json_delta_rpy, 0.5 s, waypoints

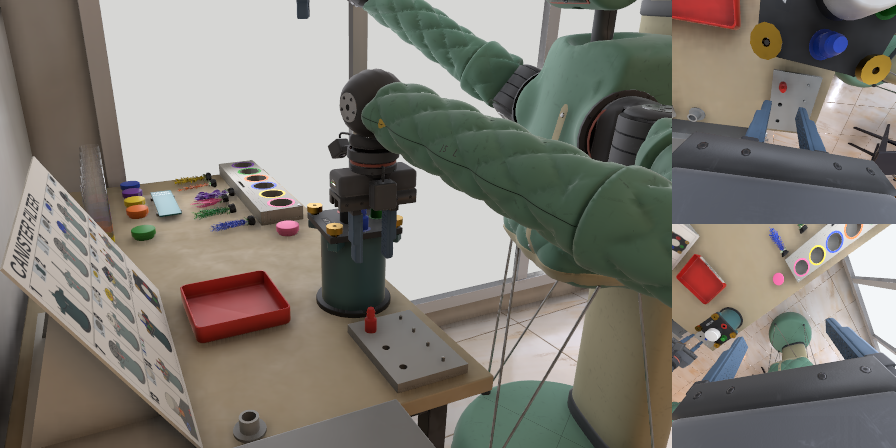R 609 -122 458, 0 0 -100, -9 -100 0, 110. L 545 327 146, 0 0 -100, -98 -22 0, 35. Base. Camera 674 1056 481, -10 -92 -37, -99 11 -1

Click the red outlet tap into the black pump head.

{"right": {"position": {"x": 0.0, "y": -0.4, "z": -0.1}}, "left": {"position": {"x": 0.8, "y": 2.7, "z": -97.9}, "rotation": {"roll": 0.0, "pitch": -0.2, "yaw": 0.2}}}
